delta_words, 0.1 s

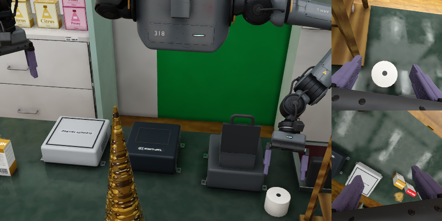R -385 501 915, 3 100 -5, -81 0 -59, 94. L 352 824 915, -19 69 -70, -97 0 26, 94. Camera 960, 0 55 84, 100 0 0

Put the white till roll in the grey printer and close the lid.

R right 0 L down 2 tipaway 0
